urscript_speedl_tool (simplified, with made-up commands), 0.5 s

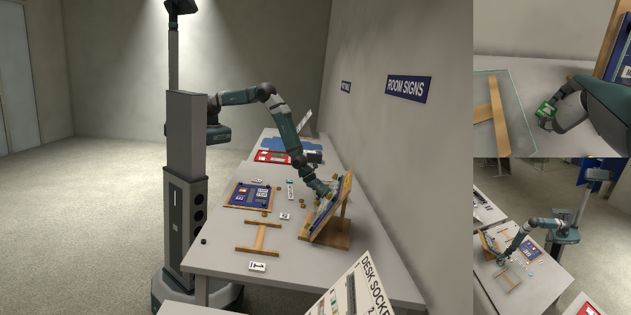R 443 591 1320, 30 94 18, 52 0 -85, 19, tips 16 22 124, 15 69 125, 7 43 67. Base. Camera 606, 1 28 96, 100 -5 0

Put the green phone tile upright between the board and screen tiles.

speedl(in_tool([0.004, 0.000, 0.002, 0.13, -0.67, -0.88]), a=5)
rq_move(242)
set_thumb([-0.001, -0.002, 0.000])
set_index([0.000, 0.000, 0.000])
set_middle([0.000, 0.002, -0.001])
set_base([0.000, 0.000, 0.000])
